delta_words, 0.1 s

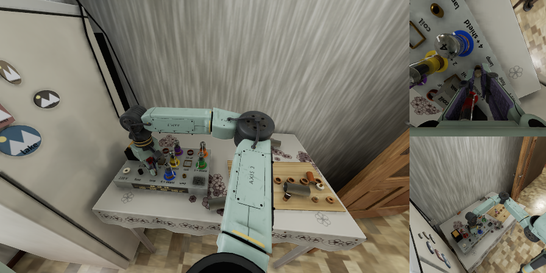R -221 469 379, 0 100 0, -62 0 -78, 12. Base. Head 20 38. Camera 564, 0 62 79, 100 0 0

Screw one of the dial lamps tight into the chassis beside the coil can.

R right 1 down 3 cw 11 close 4 B500500500
